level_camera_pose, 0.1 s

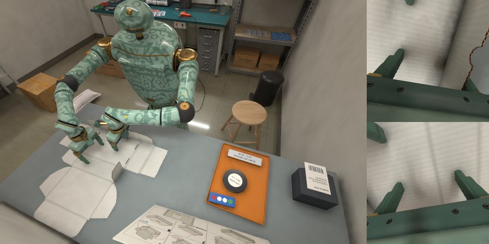R -450 718 441, 10 99 -4, -35 0 -94, 98. L -330 716 502, -15 98 11, 36 -5 93, 87. Base. Camera 1534, -2 75 66, 100 3 0
R387680360510599496465500406098 L417679375485598511536495593087 B500500500

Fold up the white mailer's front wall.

R387682360510599496465499406099 L417681375486598513536493593088
